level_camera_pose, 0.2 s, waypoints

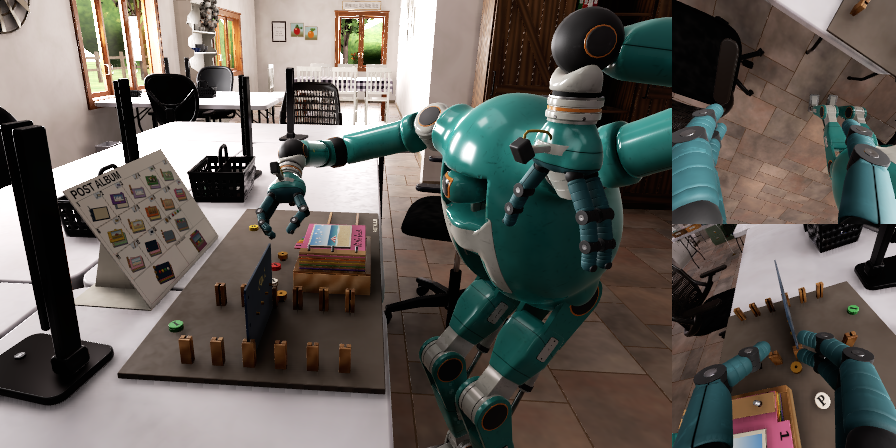R -116 363 925, -6 52 -85, -96 20 19, 29, tips 0 -24 146, 12 23 146, -12 22 146. L 282 222 555, 0 100 0, -35 0 94, 126, tips 0 75 145, 12 -74 147, -12 -74 147. Base. Camera 1275, 0 35 94, 100 -1 0
R471591481494552415404520519029t500500500i500500500m500500500 L570556389500600500465500594126t500500500i500500500m500500500 B500500500

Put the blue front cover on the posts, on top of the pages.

R469592479494541409401507510030m500501500
